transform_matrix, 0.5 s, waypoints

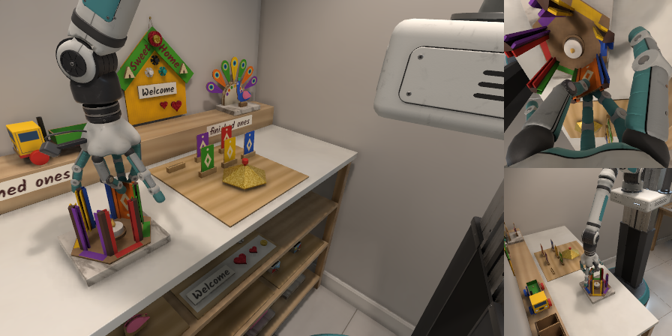R 613 177 116, -2 -7 -100, 34 -94 6, 3, tips 0 -8 148, 89 -29 145, 8 8 147, -6 7 149, -100 -33 140. Base. Camera 138 480 435, 43 -78 -46, -86 -51 6
matrix: 0.940 0.339 -0.021 0.613 0.337 -0.939 -0.071 0.177 -0.044 0.060 -0.997 0.116; gripper: 0.003; thumb: 0.000 -0.008 0.148; index: 0.089 -0.029 0.145; middle: 0.008 0.008 0.147; ring: -0.006 0.007 0.149; little: -0.100 -0.033 0.140
base: 0.000 0.000 0.000

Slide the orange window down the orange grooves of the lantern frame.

matrix: 0.940 0.339 -0.022 0.613 0.337 -0.939 -0.072 0.177 -0.045 0.060 -0.997 0.116; gripper: 0.015; thumb: 0.000 -0.016 0.146; index: 0.097 -0.031 0.141; middle: 0.011 0.014 0.147; ring: -0.010 0.013 0.147; little: -0.104 -0.034 0.137
